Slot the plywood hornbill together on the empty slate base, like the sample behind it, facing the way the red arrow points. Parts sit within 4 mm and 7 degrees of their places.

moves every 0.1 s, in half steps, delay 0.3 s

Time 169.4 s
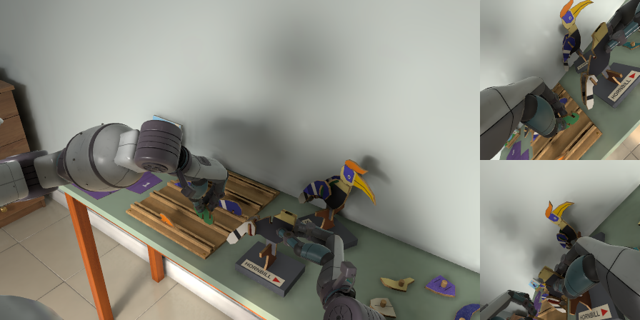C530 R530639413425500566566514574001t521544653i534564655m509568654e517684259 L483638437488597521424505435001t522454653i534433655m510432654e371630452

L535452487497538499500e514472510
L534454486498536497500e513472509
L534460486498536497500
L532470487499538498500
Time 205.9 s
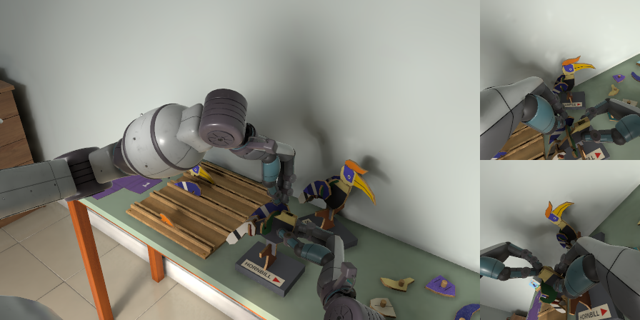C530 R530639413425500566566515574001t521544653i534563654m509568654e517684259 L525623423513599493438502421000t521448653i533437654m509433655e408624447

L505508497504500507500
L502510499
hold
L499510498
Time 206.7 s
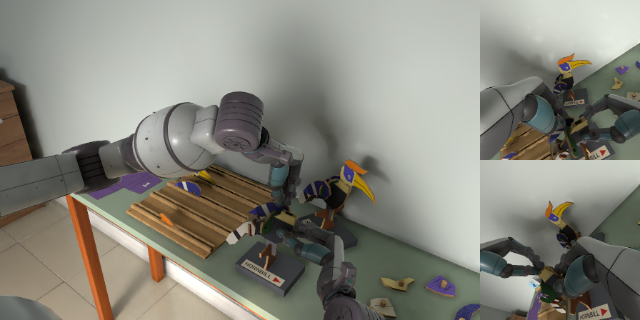C530 R530639413425500566566514574001t522544653i534564654m509568654e517684259 L526623422504600501438503422000t521449653i533437654m509433655e414620447

L498510501496502498500
L497510502494502494500
L493510504493502493500
L492510505490502492500
L492512505490502492500
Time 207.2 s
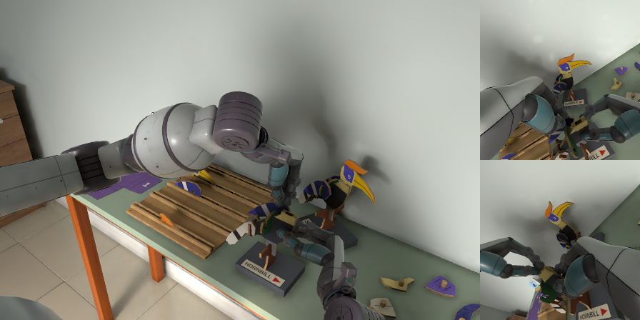C530 R530639413425500566566514574001t522544653i534564654m509568654e517684259 L526623422505600499437503422000t521449653i533437654m509434655e414620447

L493516504494500494500
L497520502
L500522500497498499500
L500520500
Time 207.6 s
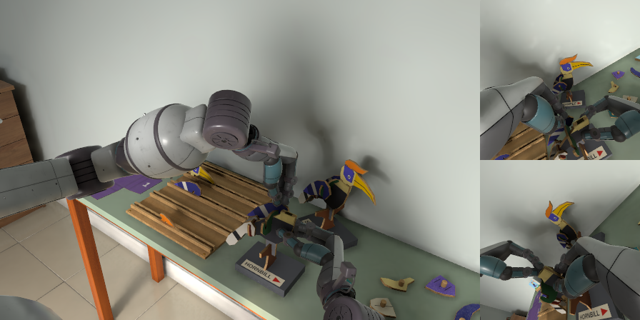C530 R530639413425500566566514574001t522544653i534564654m509568654e517684259 L525623423511599494436503423000t521448653i533437654m509434655e409624447

L497518499
L499516498500498500500
hold
hold
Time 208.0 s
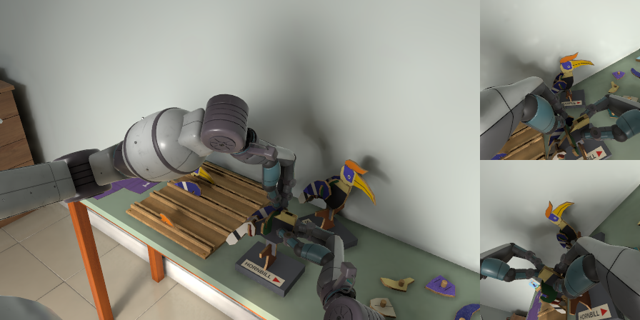C530 R530639413425500566566514574001t522544653i534564654m509568654e517684259 L525626424512599493437502422000t521448653i533437654m509434655e407626447

L500508500498500501500
hold
hold
hold
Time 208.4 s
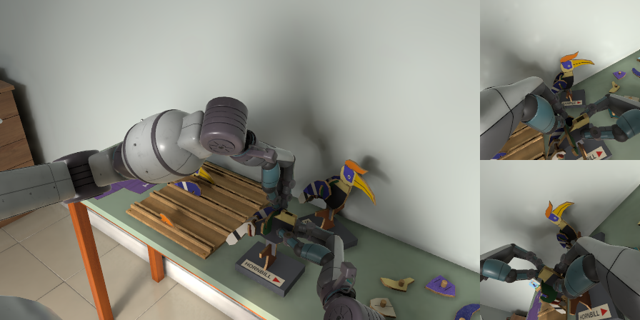C530 R530639413425500566566514574001t522544653i534564654m509568654e517684259 L525626424513599494438503422000t521448653i533437654m509433655e407627447

L501506497t500498500i500501500m500502499
L499502498t501500500i500499500m500501500
L500494500t500501500m500499500
L498484501e502484506
L498470504t500501500i500499500m500499500
L496460505t500502500i500497500m500498500
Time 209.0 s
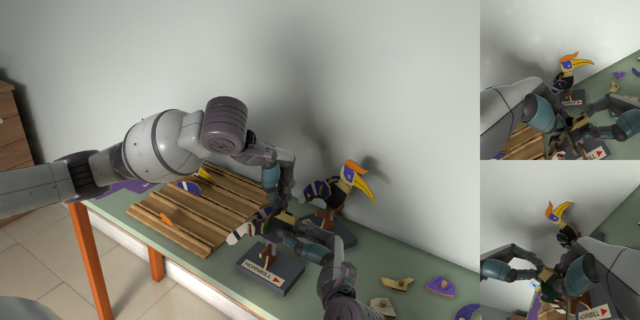C530 R530639413425500566566514574001t522544653i534564654m509568654e517684259 L525626424512599493437503422000t521448653i534436654m509433656e407627447

L492456510t501507500i500493500m500495499
L485460517t501510500i500490500m500492499
L472476534501500502500t501512500i500489500m500491499
L459498550502500503500
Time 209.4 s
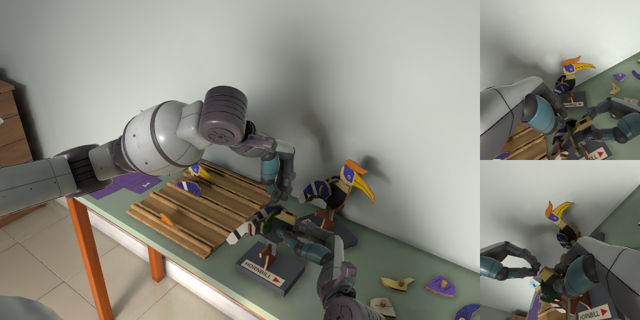C530 R530639413425500566566515574001t522544653i534564654m509568654e517684259 L524620424512599493438502422000t521449653i533434654m509432656e408623448

L445520566504498502500e426506519
L437532576e411512517
L433538581502498503500e404516514
L433540581502498503500e408514509
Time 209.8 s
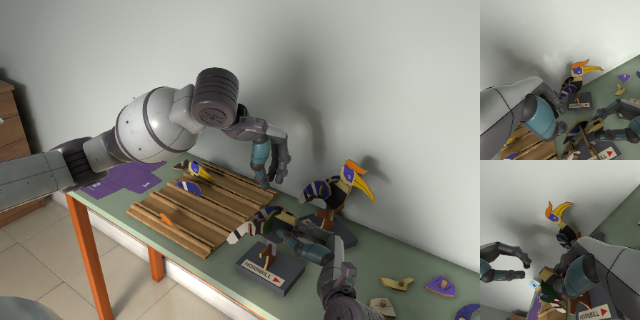C530 R530639413425500566566515574001t522544653i534564654m509568654e517684259 L519615431511599494437502422019t522461653i533423654m509422654e403620450

L435540580504498502500e409512506
L435540580504498502500e411510502
L433538581502498503500e413506498
L433540581502498503500e417502496
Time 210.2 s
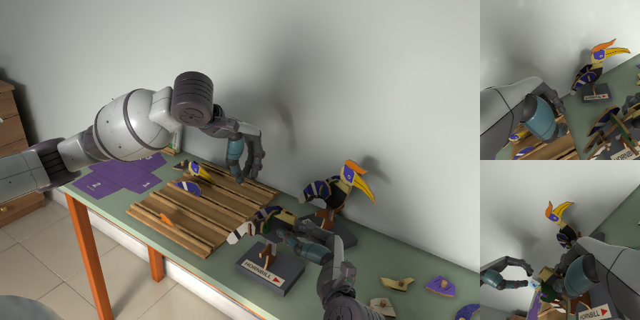C530 R530639413425500566566515574001t522544653i534564654m509568654e517684259 L505623448509599496439503421021t522463653i533421654m509421654e383623453

L434540578504498502500
L435540577504498502500
L439536575504498502500
L443538570
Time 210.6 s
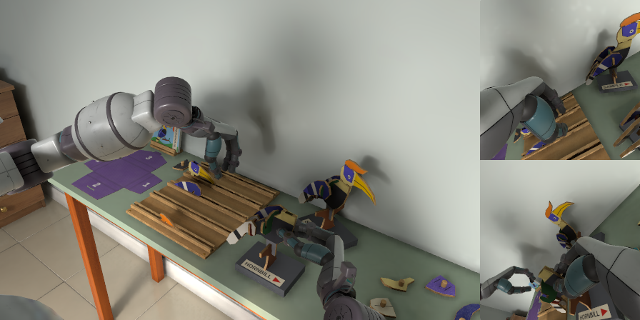C530 R530639413425500566566515574001t522544653i534564654m509568654e517684259 L492630463508600498439503421021t522463653i533421654m509421654e365624453

L449536561
L455536552501498502500e451496491
L465532539
L475528528
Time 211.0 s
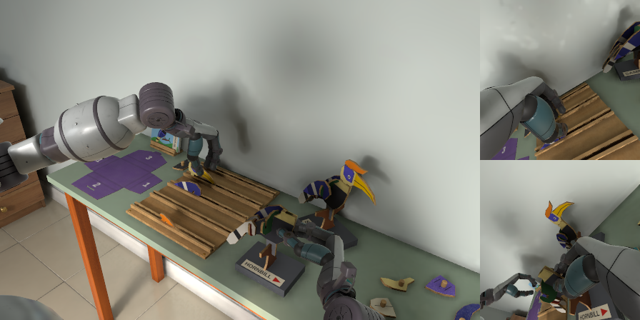C530 R530639413425500566566515574001t522544653i534564654m509568654e517684259 L478639481506600501440504420021t522463653i533421654m509421654e350625451

L488522515503500501500
L496514505
L500508500
hold
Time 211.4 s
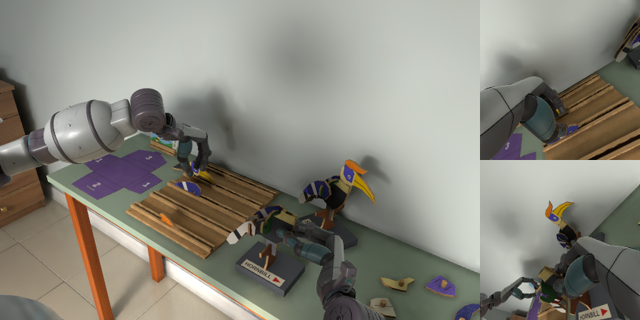C530 R530639413425500566566515574001t522544653i534564654m509568654e517684259 L470647490505600501441504419021t522463653i533421654m509421654e342625449

hold
hold
hold
L502504499
L502510499
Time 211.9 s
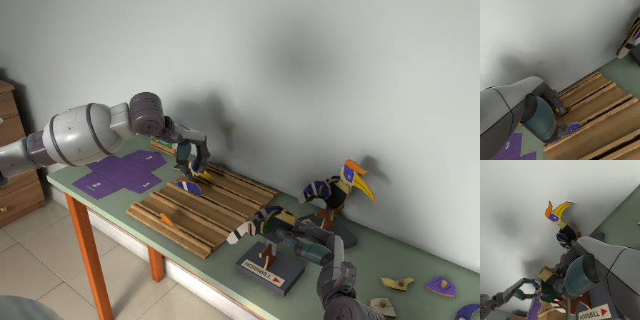C530 R530639413425500566566515574001t522544653i534564654m509568654e517684259 L469648491505600502441504420021t522463653i533421654m509421654e341626449

L500520500
L501526502
L501532502
L500534500
L499530498
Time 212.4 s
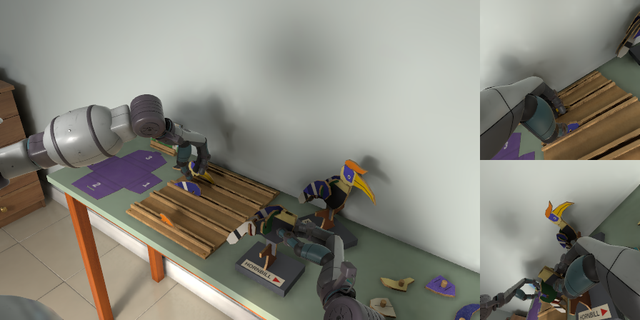C530 R530639413425500566566515574001t522544653i534564654m509568654e517684259 L469651491505600502441504420021t522463653i533421654m509421654e341627448

L500524500
L500516500
L500510500
hold
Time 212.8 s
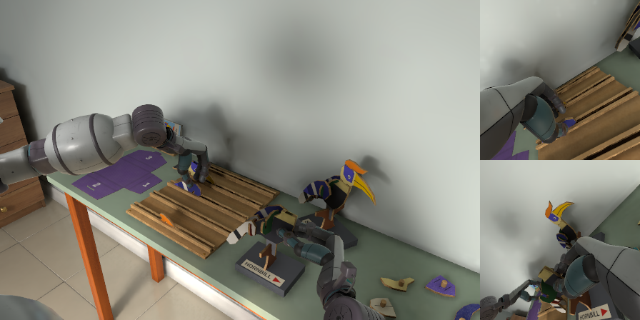C530 R530639413425500566566515574001t522544653i534564654m509568654e517684259 L469657491505600502441504420021t522463653i533421654m509421654e340630447

hold
hold
Lt500498500i500502500m500503500
Lt500496500i500504500m500504500
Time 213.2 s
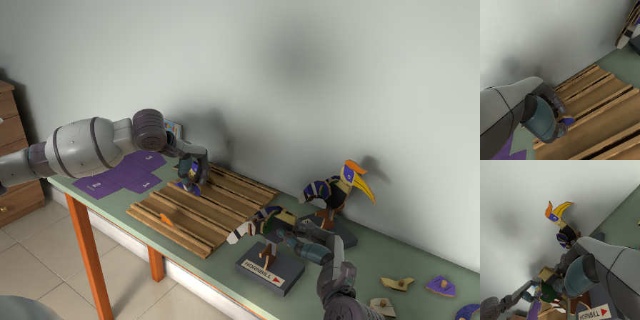C530 R530639413425500566566515574001t522544653i534564654m509568654e517684259 L469660491505600502441504420021t522463653i533421654m509421654e340630447

Lm500504500
Li500504500m500504500
Lt499497500i500504500m500504500
Li500504500m500504500
Lt500497500i500504500m500505500
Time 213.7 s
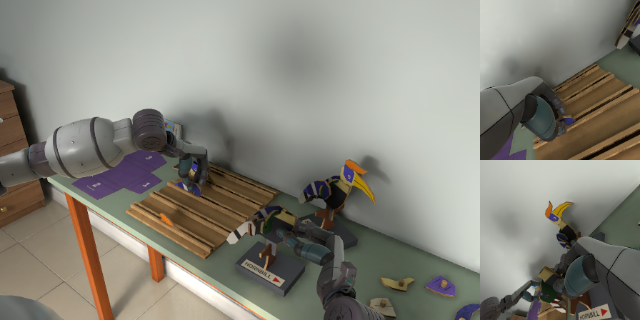C530 R530639413425500566566515574001t522544653i534564654m509568654e517684259 L469659491505600502441504420014t522459653i533425654m509425654e340630447

Lt500497500i500504500m500504500
Li500504500m500505500
Lt500502500i500504500m501500500
Lt500498500i500501500m500501500
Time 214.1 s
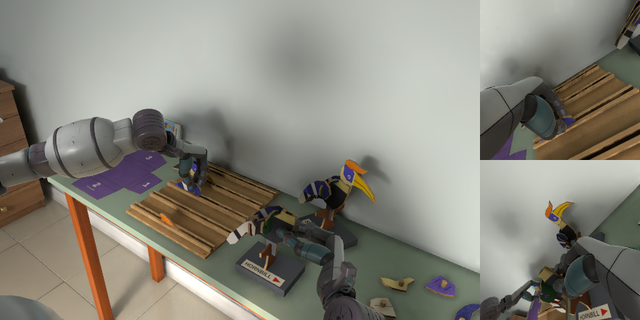C530 R530639413425500566566515574001t522544653i534564654m509568654e517684259 L469659491505600502441504420006t521457653i533430654m509431654e340630447

Lt501491498i499502499m500503498
Lt502483495i499505497m499507496
Lt502483494i498507497m499508496
L500498500i498508497m499509496
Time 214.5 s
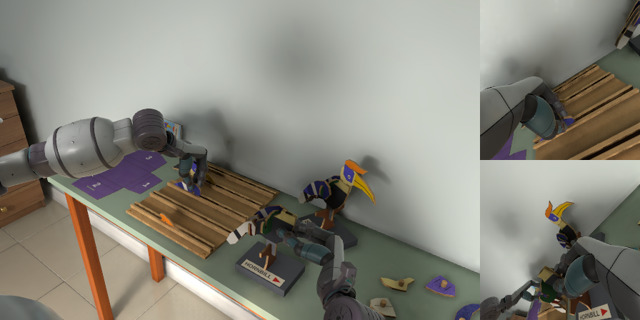C530 R530639413425500566566515574001t522544653i534564654m509568654e517684259 L469659491505600502441505420004t521457653i534433655m509432655e340630447

Rt503516495i497490496m499494498 L500496500
L500490500
L500482500498502501500
L500472500
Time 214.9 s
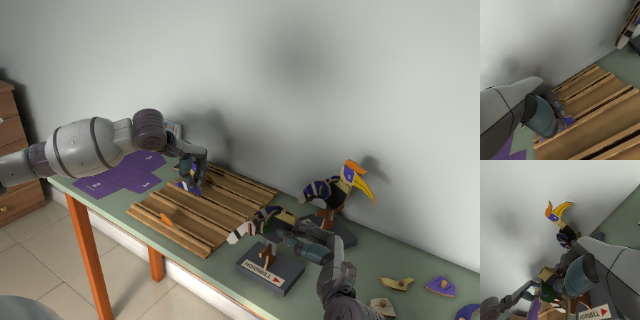C530 R530639413425500566566515574001t522544653i534564654m509568654e517684259 L469659491505600502441504420001t522454652i533433654m509433654e340630447

L500462500
L502458499e505480511
L502458499
L500466500
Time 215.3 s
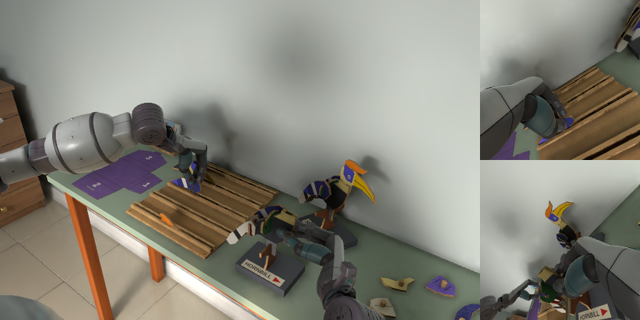C530 R530639413425500566566515574001t522544653i534564655m508568655e517684259 L469655491504600501440504420001t522454652i533433654m509433654e340629447

L500476500
L500486500
hold
hold
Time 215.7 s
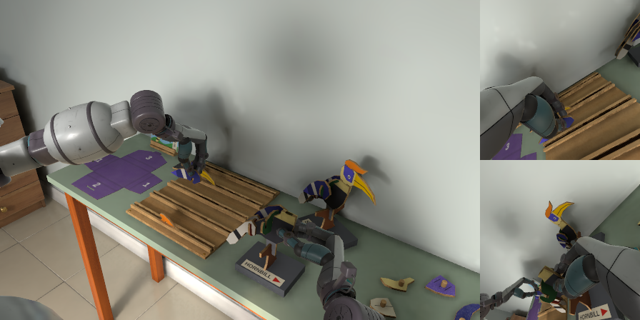C530 R530639413425500566566514574001t522544653i534564655m508568655e517684259 L470647491504600501440504420001t522454652i533433654m509433654e341626449

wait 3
L504494491499500498500t501485495i499508497
L509484477498500497500
L516470459497500495500
L523458443496500493500
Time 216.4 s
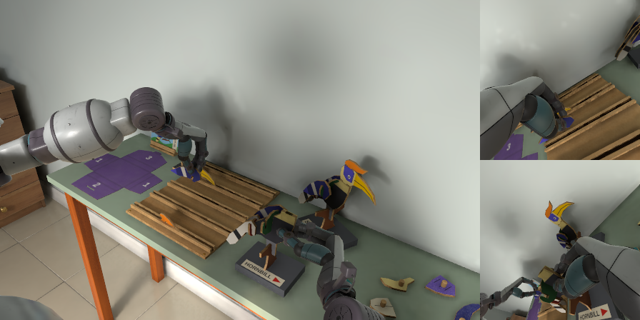C530 R530639413425500566566515574001t522544653i534564655m508568655e517684259 L470646491504600501440504420001t522454652i533433654m509433654e342625450

L530448428495500492500
L534442419495502492500e530492509
L533438415492502491500e533490510
L533438417492500491500e540492510
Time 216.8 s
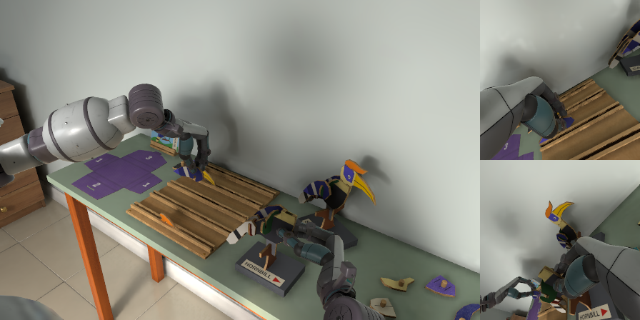C530 R530639413425500566566515574001t522544653i534564655m508568655e517684259 L473640483508600499440504420001t522454652i533433654m509433654e344625450

L537444417492500491500e547498510
L542452416491502489500e552502507
Rt502516495 L547462418492502488500e555506505
L549470421494502490500
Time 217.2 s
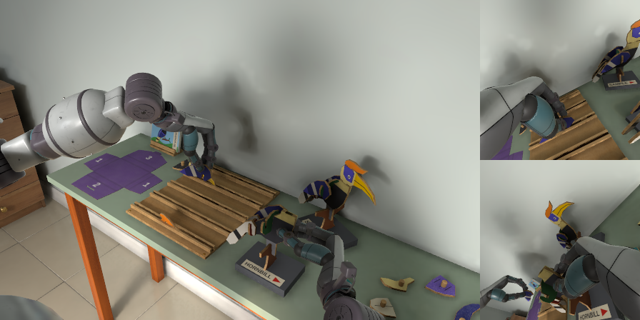C530 R530639413425500566566514574001t522544653i534564655m508568655e517684259 L480627465515599495440505420001t522454652i533433654m509433654e351624452

L554478421492502491500
L556480421491502489500
L558484420492502488500
L557484423492500488500e569510494
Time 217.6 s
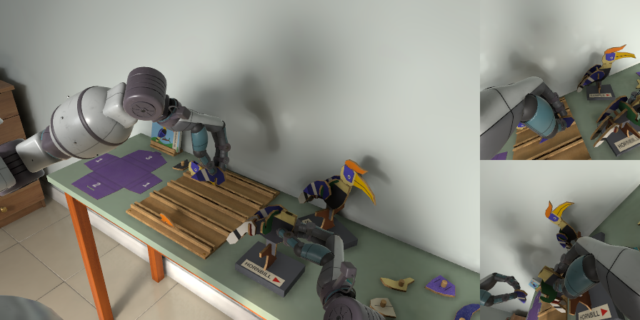C530 R530639413425500566566515574001t522544653i534564655m508568655e517684259 L490618447523597490440506420001t522454652i533433654m509433654e363625453

L555486427492500488500
L551490432494502490500
L546502442496502493500
L540512455497500495500
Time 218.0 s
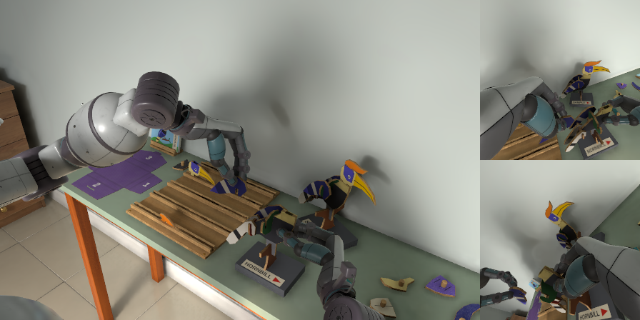C530 R530639413425500566566515574001t522544653i534564655m508568655e517684259 L502614430531594484440506420001t522454652i533433654m509433654e378628452

L531520471
L520522483
L510516494
L503510498
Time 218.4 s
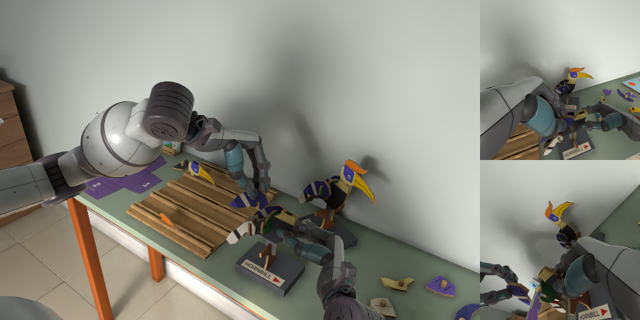C530 R530639413425500566566515574001t522544653i534564655m508568655e517684259 L512614417536591480440507421001t522454652i533433654m509433654e390631449

hold
L500502500
hold
hold
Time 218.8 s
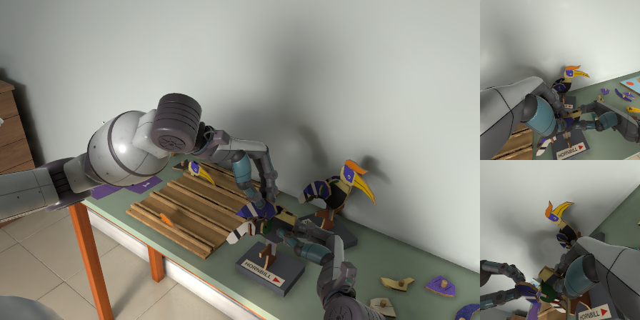C530 R530639413425500566566515574001t522544653i534564655m508568655e517684259 L515617415536591480440507420001t522454652i533433654m509433654e392633448

hold
L500502500t501477491i498511495m499511494
L500504500t501475490i497512495m499512494
L500508500
L500512500t502475490
L500514500499498503500
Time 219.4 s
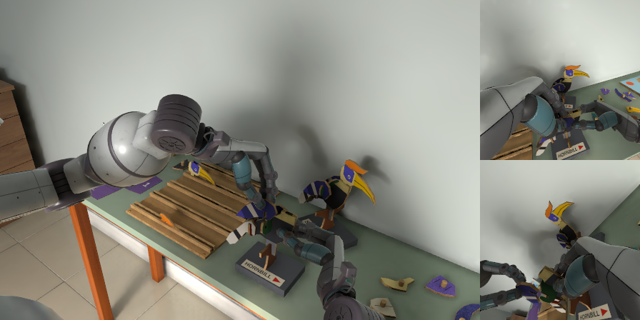C530 R530639413425500566566515574001t522544653i534564655m508568655e517684259 L515618415536591480440507421001t522454652i533433654m509433654e392634448

L500516500
L500514500500500500500e491502501
L498514501
L498512501
